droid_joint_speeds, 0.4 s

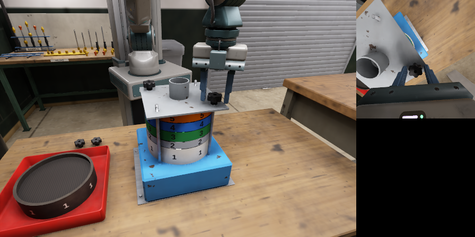R joints 27 39 31 84 -22 63 -122, 631 -70 274, 0 0 -100, 76 65 0, 45. Torso joints 546. Base. Camera 943 -386 461, -72 48 -50, 55 83 1

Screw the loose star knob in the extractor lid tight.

[0.00, 0.00, 0.00, 0.00, 0.00, 0.00, -0.01, 0.79, 0.000, 0.000, 0.000, 0.000]
